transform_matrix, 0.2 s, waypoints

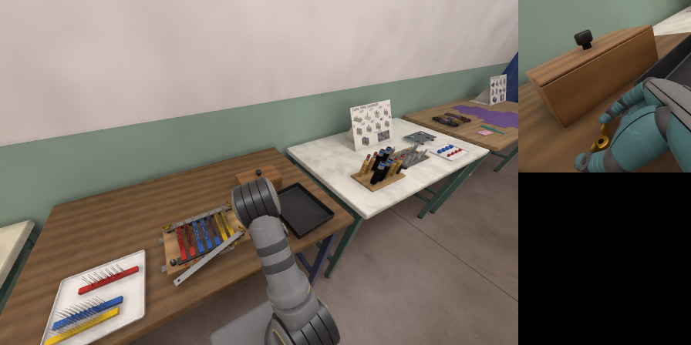R 527 -105 18, 78 46 -43, 51 -86 0, 26, tips 13 12 105, 12 64 106, 6 37 57. Base. Head -26 38. Camera 17 120 652, 70 -35 -62, -45 -90 0
matrix: 0.366 0.511 0.778 0.527 0.220 -0.860 0.461 -0.105 0.904 0.003 -0.427 0.018; gripper: 0.026; thumb: 0.013 0.012 0.105; index: 0.012 0.064 0.106; middle: 0.006 0.037 0.057
base: 0.000 0.000 0.000
head: -0.462 0.670

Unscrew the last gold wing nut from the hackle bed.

matrix: 0.404 0.570 0.715 0.524 0.325 -0.820 0.471 -0.107 0.855 0.042 -0.516 0.039; gripper: 0.030; thumb: 0.013 0.010 0.105; index: 0.012 0.069 0.106; middle: 0.006 0.037 0.061
